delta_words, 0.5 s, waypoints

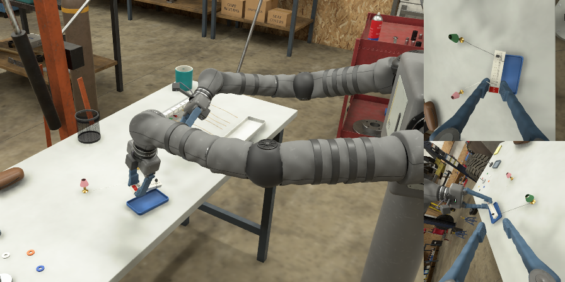R -88 706 1217, -44 47 -77, -44 63 64, 42. L -188 768 1045, -20 94 28, 59 35 -73, 24. Camera 829, 2 50 86, 100 -3 0

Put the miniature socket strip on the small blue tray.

R right 10 up 8 away 10 tipaway 0 L right 6 down 1 near 17 tipnear 13 ccw 5 tipright 4 close 24
